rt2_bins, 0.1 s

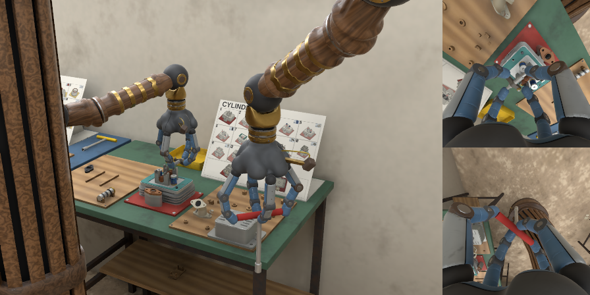R 314 -352 239, 0 0 -100, -91 42 0, 103, tips 0 -61 178, 14 0 178, 0 61 178, -13 0 178. L 511 226 135, 0 0 -100, -94 -34 0, 58, tips 0 38 178, 31 0 176, 0 -39 178, -31 0 176. Base. Camera -438 -1083 807, 61 70 -36, 75 -66 0

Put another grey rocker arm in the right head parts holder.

0 128 128 128 128 128 128 140 128 128 128 128 128 128 128 128 128 128 128 128 137 113 121 128 128 128 199 128 128 128 128 128 128 128 128 128 128 128 128 128 128 128
